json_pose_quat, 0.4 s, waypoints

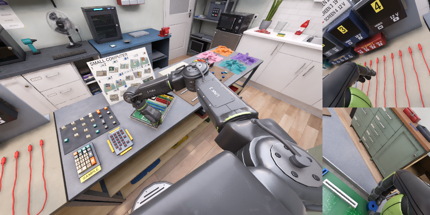R 426 -175 38, 0 -1 -100, -75 -67 0, 13, tips 14 29 124, 24 56 126, 6 56 125, -10 41 58, -21 40 53. L 348 470 219, 0 0 -100, -82 -57 1, 96, tips 15 12 123, 21 -106 124, 4 -106 125, -13 -107 122, -28 -104 102. Base. Head -28 48. Camera 91 -35 568, 59 -32 -74, -47 -88 0
{"right": {"position": [0.426, -0.175, 0.038], "rotation": [0.002, 0.912, -0.409, 0.002], "gripper": 0.013, "thumb": [0.014, 0.029, 0.124], "index": [0.024, 0.056, 0.126], "middle": [0.006, 0.056, 0.125], "ring": [-0.010, 0.041, 0.058], "little": [-0.021, 0.040, 0.053]}, "left": {"position": [0.348, 0.470, 0.219], "rotation": [0.003, 0.885, -0.465, -0.001], "gripper": 0.096, "thumb": [0.015, 0.012, 0.123], "index": [0.021, -0.106, 0.124], "middle": [0.004, -0.106, 0.125], "ring": [-0.013, -0.107, 0.122], "little": [-0.028, -0.104, 0.102]}, "base": [0.000, 0.000, 0.000], "head": [-0.490, 0.837]}

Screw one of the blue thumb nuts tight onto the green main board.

{"right": {"position": [0.428, -0.173, 0.038], "rotation": [-0.001, 0.658, -0.753, 0.004], "gripper": 0.000, "thumb": [0.018, 0.047, 0.118], "index": [0.022, 0.045, 0.123], "middle": [0.005, 0.047, 0.121], "ring": [-0.010, 0.042, 0.056], "little": [-0.021, 0.041, 0.052]}, "left": {"position": [0.349, 0.470, 0.219], "rotation": [0.002, 0.885, -0.465, -0.001]}}
